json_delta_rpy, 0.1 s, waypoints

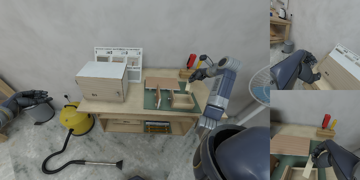R 495 -568 172, 22 35 -91, 73 -68 -8, 0, tips 15 43 123, 23 55 125, 7 52 126, -10 43 56, -22 42 51. L 542 237 265, 47 -74 -49, -84 -54 2, 36, tips 15 -21 124, 21 -72 125, 4 -72 125, -12 -73 122, -27 -75 109. Base. Head -20 43. Camera 111 -29 598, 69 -25 -68, -34 -94 0

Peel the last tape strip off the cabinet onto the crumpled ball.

{"right": {"position": {"x": -6.0, "y": -28.4, "z": -8.4}, "rotation": {"roll": -0.8, "pitch": -1.5, "yaw": 2.1}, "thumb": {"thumb_x": -0.1, "thumb_y": 12.9, "thumb_z": -5.1}, "index": {"index_x": -1.0, "index_y": -5.8, "index_z": -2.1}, "middle": {"middle_x": -1.2, "middle_y": -7.9, "middle_z": -3.9}, "ring": {"ring_x": -0.5, "ring_y": 0.5, "ring_z": -0.6}, "little": {"little_x": 0.4, "little_y": -0.1, "little_z": 0.0}}, "left": {"position": {"x": 13.7, "y": -20.5, "z": -5.4}, "rotation": {"roll": 2.8, "pitch": -4.9, "yaw": -4.9}, "thumb": {"thumb_x": 0.1, "thumb_y": 0.3, "thumb_z": 0.1}, "index": {"index_x": 0.0, "index_y": -0.3, "index_z": 0.1}, "middle": {"middle_x": 0.0, "middle_y": -0.8, "middle_z": 0.0}, "ring": {"ring_x": 0.0, "ring_y": 0.3, "ring_z": -0.1}, "little": {"little_x": 0.3, "little_y": 0.2, "little_z": 0.2}}, "base": {"forward": 0.0, "left": -0.1, "turn_left": 0.0}, "head": {"pan": 0.2, "tilt": 0.0}}
